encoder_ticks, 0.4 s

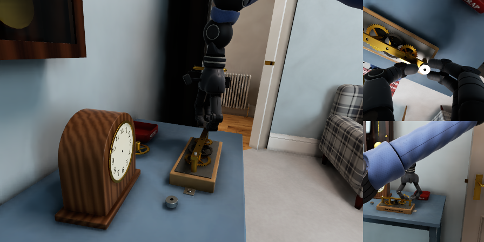R joints 125 38 -126 127 -63 14 -131, 614 -192 81, 0 0 -100, 56 -83 0, 19, tips 0 -23 158, 15 18 159, -15 19 159. Torso joints 540. Base. Camera 443 401 299, 38 -87 -32, -91 -42 7
3474,2476,609,3492,1326,2204,561,19,0,-23,158,15,18,159,-15,19,159,540,0,0,2048

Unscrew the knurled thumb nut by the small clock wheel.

3459,2483,631,3488,1306,2203,1073,24,0,-24,159,15,22,160,-15,23,161,539,0,0,2048
